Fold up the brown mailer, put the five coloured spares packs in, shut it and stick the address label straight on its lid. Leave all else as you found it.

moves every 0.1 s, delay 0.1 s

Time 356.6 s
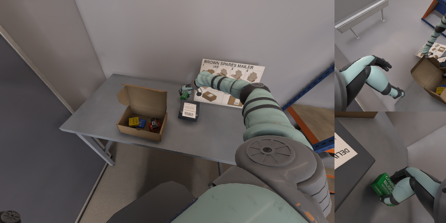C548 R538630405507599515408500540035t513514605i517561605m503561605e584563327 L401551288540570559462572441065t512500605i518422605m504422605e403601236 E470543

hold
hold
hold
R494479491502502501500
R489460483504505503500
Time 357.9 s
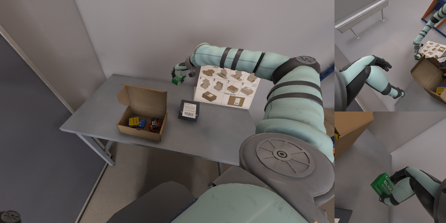C548 R518585389503598517419493557035t513514605i517561605m503561605e593536322 L401551288540570559462572441065t512500605i518422605m504422605e403601237 E470543

R460463465496509501500
R460471458497509502500
R460478453498510502500
R462484450498510501500
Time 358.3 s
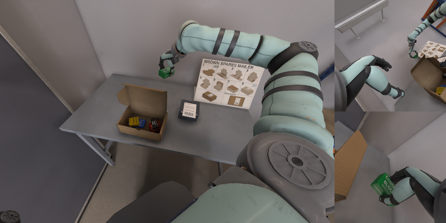C548 R501569374503599511427495568035t513514605i517561605m503561605e585529325 L401551288540570559462572441065t512500605i518422605m504422605e403601236 E470543

R463490448499509501500
R464495447500509501500
R464501446500510500500
R464507447501513500500
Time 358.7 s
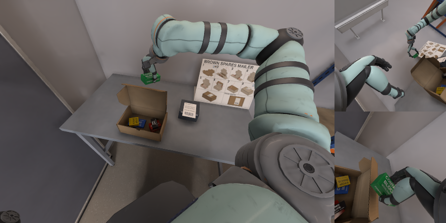C548 R484565351503599510438494578035t513514605i517561605m504561605e572523329 L401551288540570559462572441065t512500605i518422605m504422605e403601237 E470543

R466521454501517499500
R469534465501520497500
R478547486501522496500
R489555506501522496500
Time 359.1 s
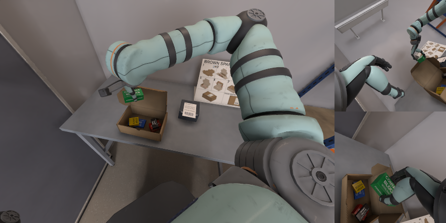C548 R469575332509599510459494591035t513514605i517561605m504561605e545517331 L401551288540570559462572441065t512500605i518422605m504422605e404601237 E470543

R496558519501521496500
R499557526500522497500
R496553528498523499500
R490549526497523501500
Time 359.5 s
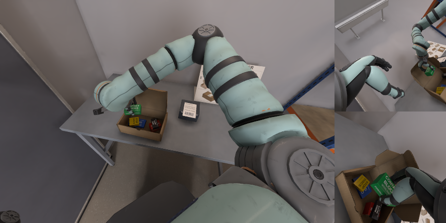C548 R466600338519598507491495599035t513514605i517561605m504561605e526527330 L401551288540570559462572441065t512500605i518422605m504422605e404601237 E470543

R487540520497519503500
R488531513498514504500
R494529507499508503500
R500530502499502502500
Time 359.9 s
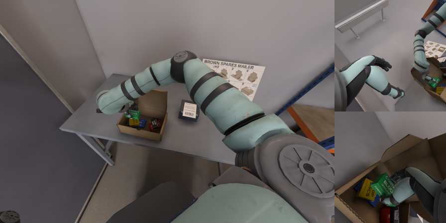C548 R460618347518598497520499598035t513514605i517561605m504561605e515541328 L402551288540570559462572441065t512500605i518422605m504422605e404601236 E470543

R502523501
R502514501
R502506500
hold
